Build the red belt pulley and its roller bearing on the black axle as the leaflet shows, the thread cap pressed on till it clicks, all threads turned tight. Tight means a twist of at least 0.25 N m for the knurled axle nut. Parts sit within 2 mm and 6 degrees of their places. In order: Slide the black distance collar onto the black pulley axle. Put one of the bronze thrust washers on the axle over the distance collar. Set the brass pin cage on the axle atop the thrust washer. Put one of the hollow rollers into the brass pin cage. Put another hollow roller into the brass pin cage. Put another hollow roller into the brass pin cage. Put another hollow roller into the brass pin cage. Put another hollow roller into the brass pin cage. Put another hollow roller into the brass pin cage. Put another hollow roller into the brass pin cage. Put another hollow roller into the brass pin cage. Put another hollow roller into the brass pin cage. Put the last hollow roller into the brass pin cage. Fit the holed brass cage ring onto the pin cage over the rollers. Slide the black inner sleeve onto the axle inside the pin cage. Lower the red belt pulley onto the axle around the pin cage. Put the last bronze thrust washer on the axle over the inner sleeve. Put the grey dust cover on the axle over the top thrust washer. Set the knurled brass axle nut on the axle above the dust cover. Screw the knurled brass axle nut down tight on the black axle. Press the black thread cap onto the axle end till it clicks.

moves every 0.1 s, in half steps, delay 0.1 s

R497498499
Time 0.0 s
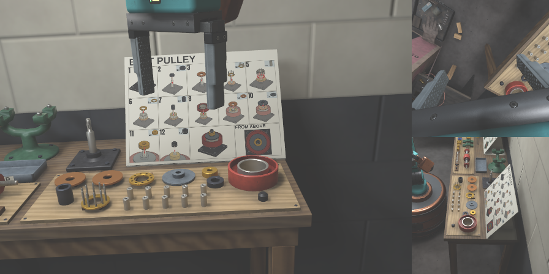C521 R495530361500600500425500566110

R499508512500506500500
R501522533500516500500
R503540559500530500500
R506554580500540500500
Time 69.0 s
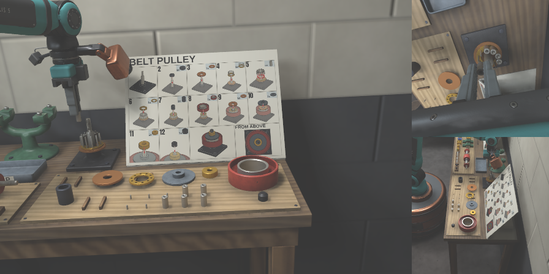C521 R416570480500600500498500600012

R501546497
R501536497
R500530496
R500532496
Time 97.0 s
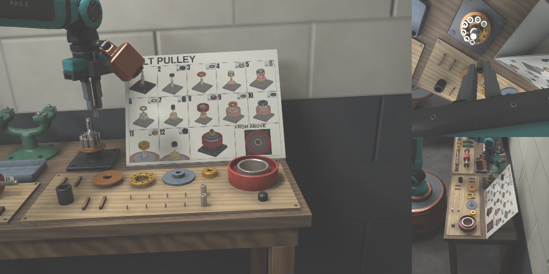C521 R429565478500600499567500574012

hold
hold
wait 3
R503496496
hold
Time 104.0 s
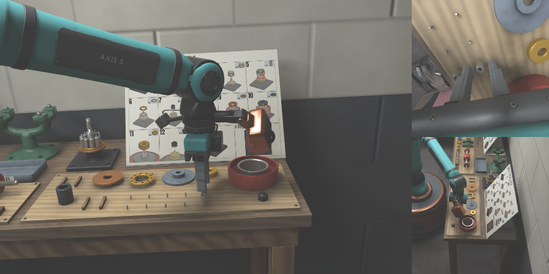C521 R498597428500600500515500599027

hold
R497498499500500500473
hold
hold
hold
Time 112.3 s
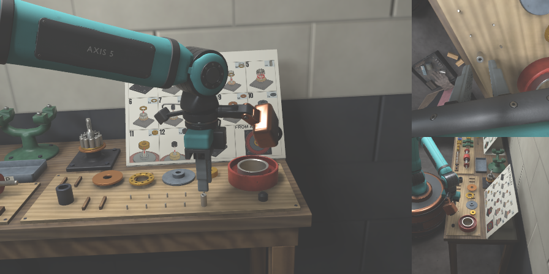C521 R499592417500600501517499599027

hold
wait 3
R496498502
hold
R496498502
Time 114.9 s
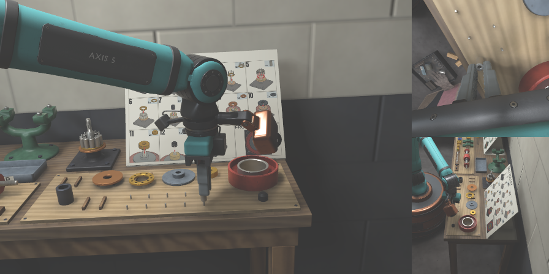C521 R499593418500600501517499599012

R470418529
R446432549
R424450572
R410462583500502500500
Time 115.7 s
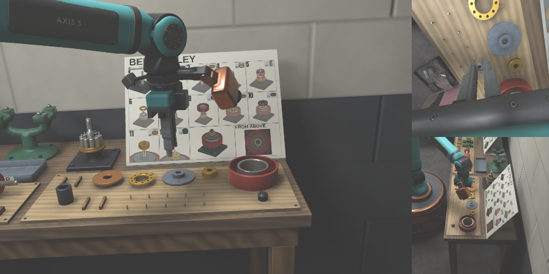C521 R478575439501600500518500598012

R401472592
R401472592
R403472591
R403472591
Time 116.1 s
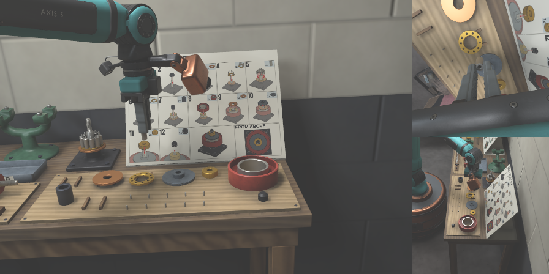C521 R464572452501600500518500598012

R402472590501502502500
R401470592
R401472592
R403476591
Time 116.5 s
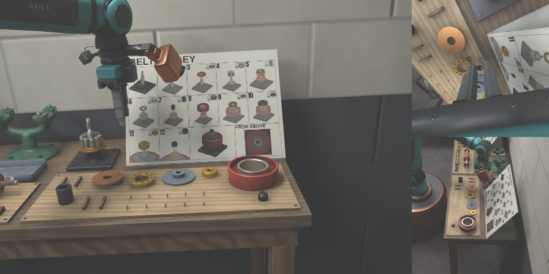C521 R448567468501600500519500598012

R404484590
R409490586
R425504569
R446514547
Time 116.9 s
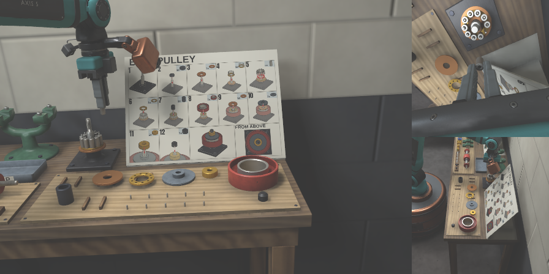C521 R432565484501600500519500598012

R470514524
R487506509
hold
hold
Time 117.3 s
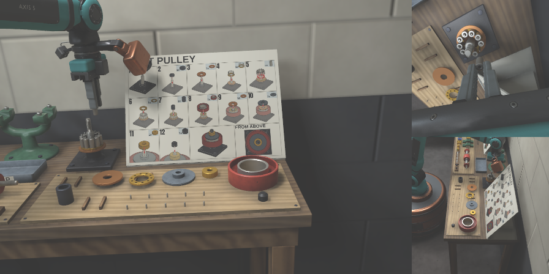C521 R428567488500600500519500598012

hold
hold
hold
R503498496
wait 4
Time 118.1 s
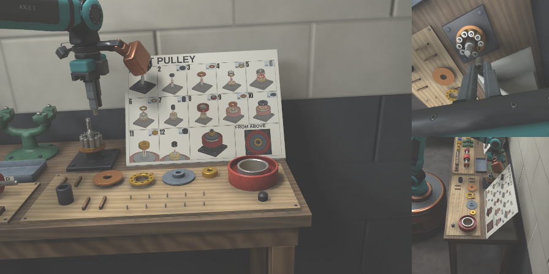C521 R428567488500600500519500598012

R500518496
R500538496
R500556496
R501558497
R499548498
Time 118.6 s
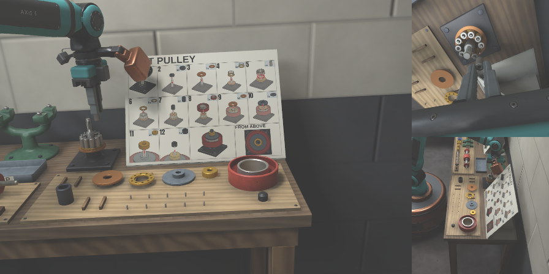C521 R428572487500600500519500598012

R499536498
R499526498
R501524497
R501516497
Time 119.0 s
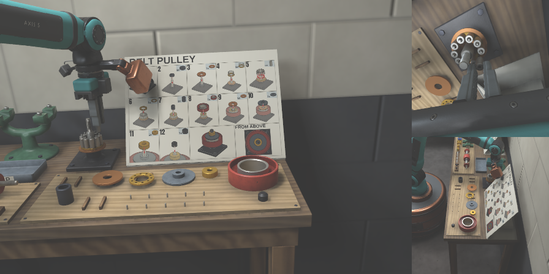C521 R428580487500600500519500598012

R501508497
hold
hold
hold
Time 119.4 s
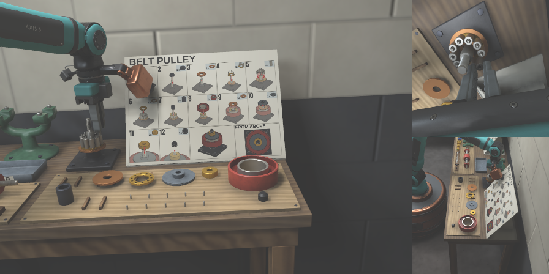C521 R428582487500600500519500598012

R501498497500500500510
R501498497500500500507
hold
hold
R499484498
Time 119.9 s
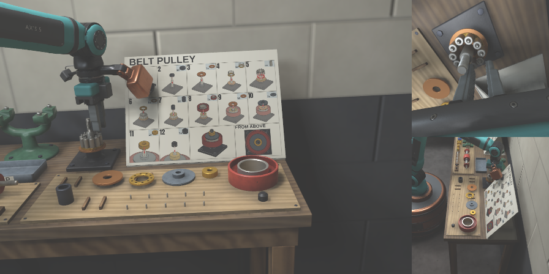C521 R428582487500600500519500598019

R499460498
R500436496
R504418491
R519424475
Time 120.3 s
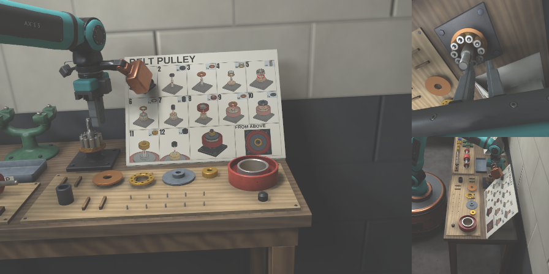C521 R428578487500600500519500598019

R540444451
R561472425500502500500
R575496404
R579516398500504500540
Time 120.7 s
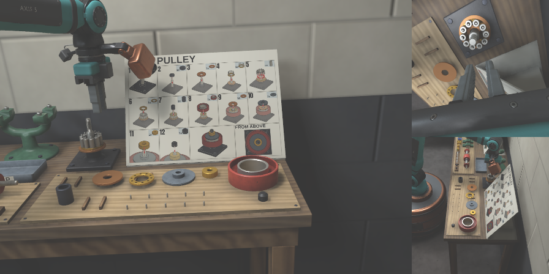C521 R433568481500600500519500598019

R579534400500502500540
R578546401500502500540
R577554403500502500531
R575558404
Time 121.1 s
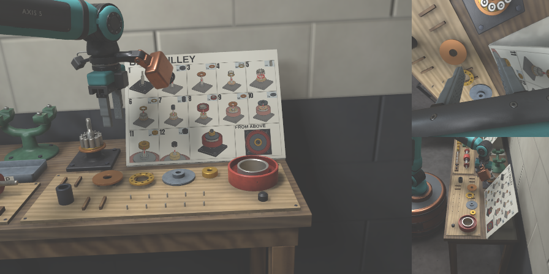C521 R445572466500600501520499598060

R573562410499504498500
R562570422
R546576441
R528576462
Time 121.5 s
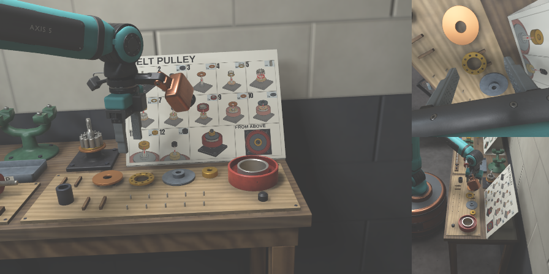C521 R457583451499600501522499598073

R514570479
R504554491
hold
hold
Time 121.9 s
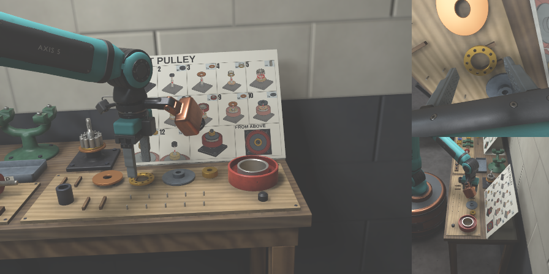C521 R461595446500600500522500597073

hold
R499498498
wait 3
R497498499
hold
R498498501
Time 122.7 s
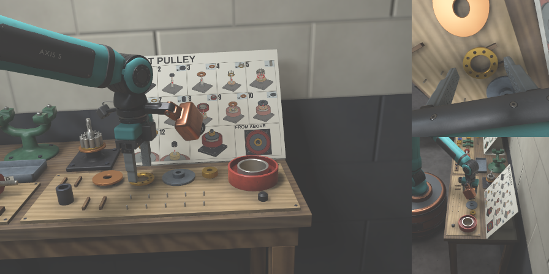C521 R461596446500600500522500597073

hold
hold
R501506497
R501514497
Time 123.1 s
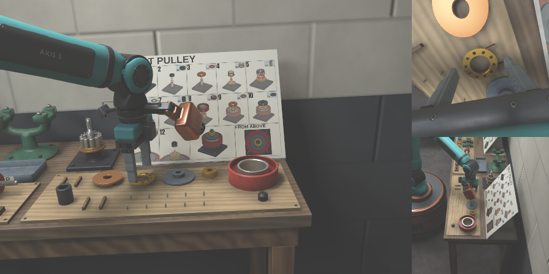C521 R461596446500600500522500597073

R503522496
R501522497
hold
hold
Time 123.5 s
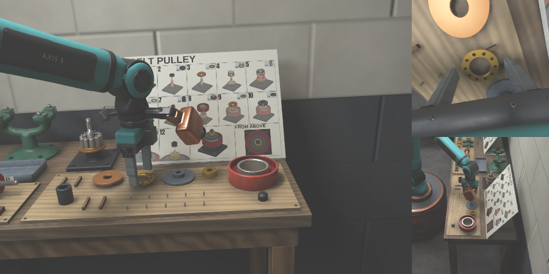C521 R461600446500600500522500597073

hold
hold
R499498498500500500460
R499498498500500500460
R500498500500500500460
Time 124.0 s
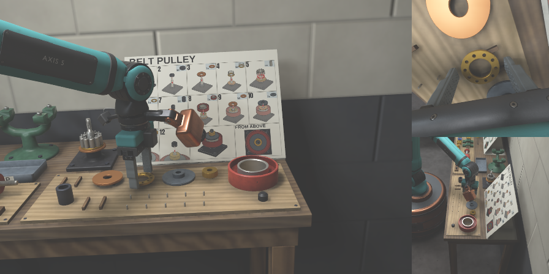C521 R461600446500600500522500597069

R499498498500500500490
R499486498500500500490
R497462499500500500490
R496436502500502500500
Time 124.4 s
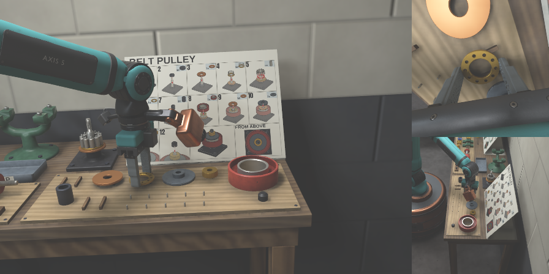C521 R461600446500600500522500597058

R490418507500504500500
R477414521500510500500
R455416540500516500500
R436422559500524500500
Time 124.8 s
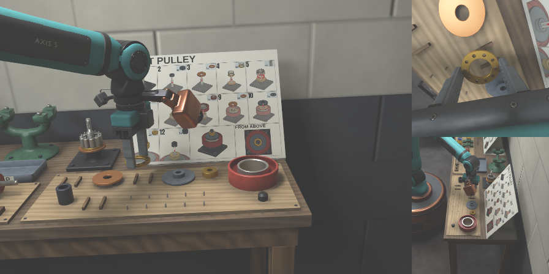C521 R459588448500600500526500597058

R422428573500530500500
R414434579500534500500
R413436582501536502500
R410442583501536502500
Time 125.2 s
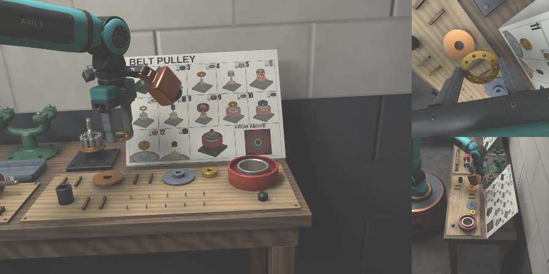C521 R447576459501600500541500591058

R408452584501536502500
R405468588501536502500
R405484588501536502500
R416498578501530502500
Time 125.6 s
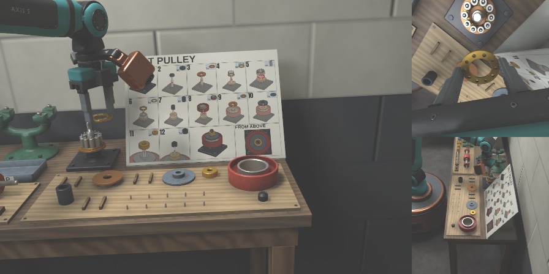C521 R433569474501600500559500581058

R436512559501522502500
R460516536501514502500
R479512517
R493504504
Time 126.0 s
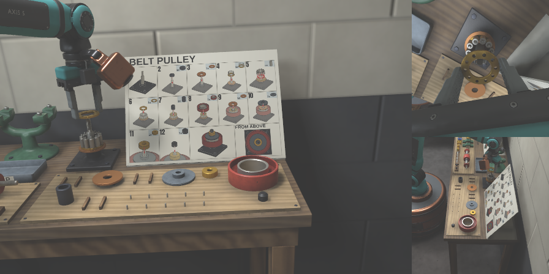C521 R423571484500600500569500572058

hold
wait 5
R503496496
hold
hold
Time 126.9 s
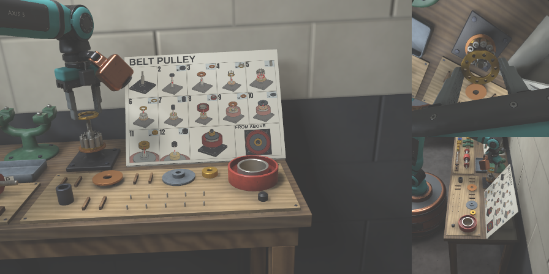C521 R422572484500600500569500572058

hold
hold
R499516498
R499536498
R499556498
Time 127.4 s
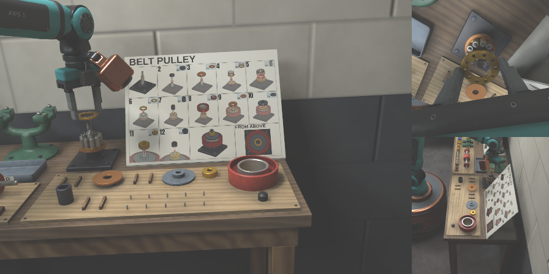C521 R422574484500600500569500572058

R499560498
R499550498
R498534496
R500522496
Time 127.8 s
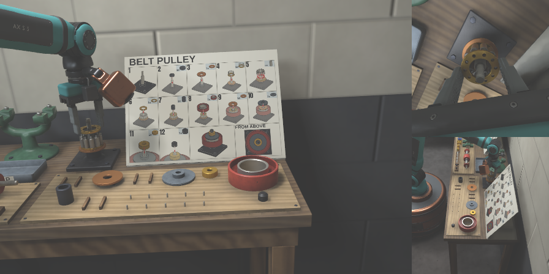C521 R422582484500600500569500572058

R500516496
hold
hold
hold
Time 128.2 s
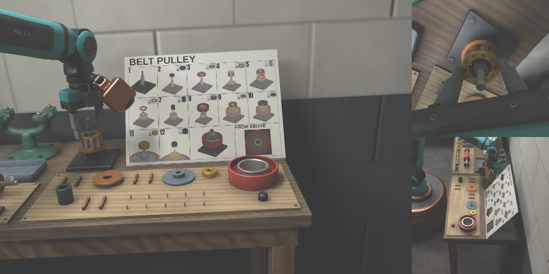C521 R422585484500600500569500572058

R501498497500498500510
hold
hold
hold
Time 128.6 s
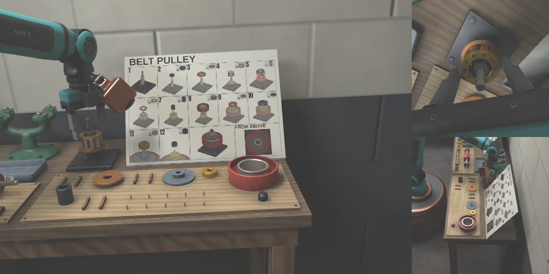C521 R422585484500600500569500573068

R499492498
R499474498
R499450498
R501426497
R501414493
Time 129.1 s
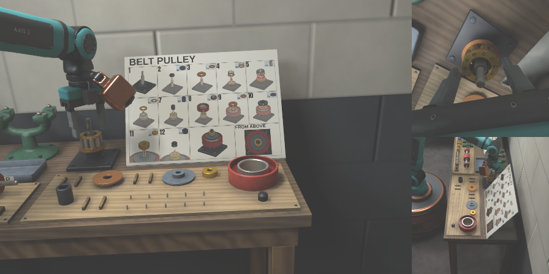C521 R422583484500600500569500573068

R501420475
R501434448
R502460414
R502482387500502500482
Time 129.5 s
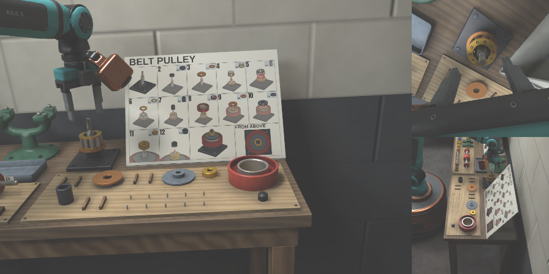C521 R422570481500600500569500573068

R502506374
R502524369
R503538371
R502546374
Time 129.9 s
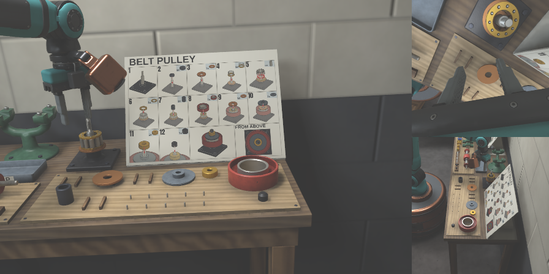C521 R422569463500600500569500572050

R503550376
R502552378
R502556383
R501560394
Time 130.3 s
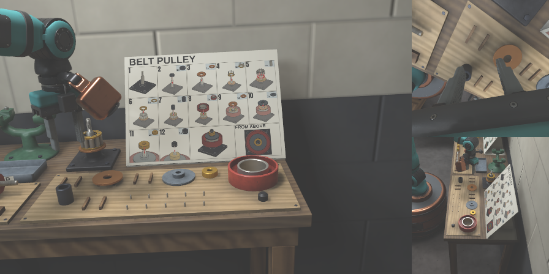C521 R423578443500600500569500572050

R500560420
R501556448
R500538473
hold
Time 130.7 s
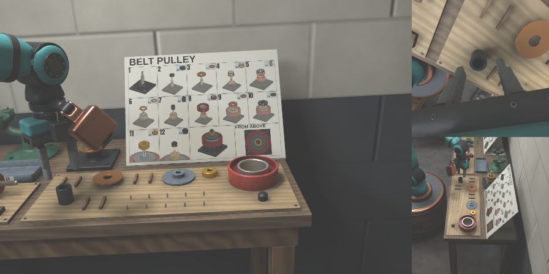C521 R423588428500600500569500572050

hold
hold
hold
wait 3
R498498501
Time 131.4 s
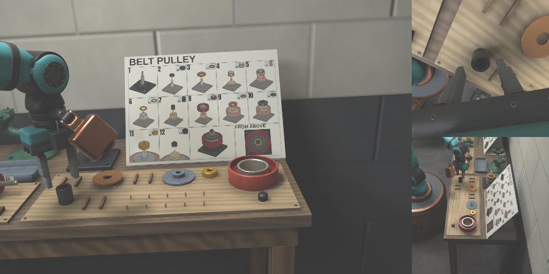C521 R423590427500600500569500572050

hold
hold
R499498498
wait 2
R499506498
R499516498
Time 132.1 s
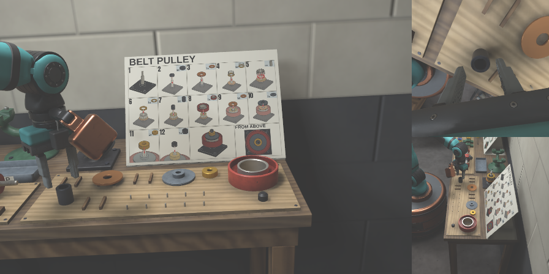C521 R423590427500600500569500572050

R499524498
R501524497
hold
R499508498
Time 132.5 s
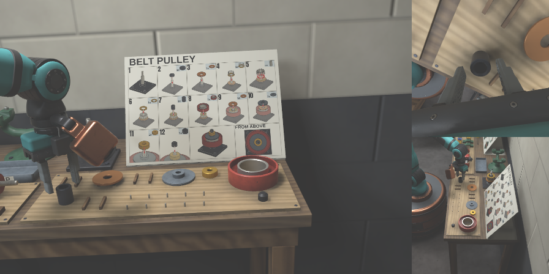C521 R423594427500600500569500572050

hold
hold
R499498498
hold
R499498498500500500460
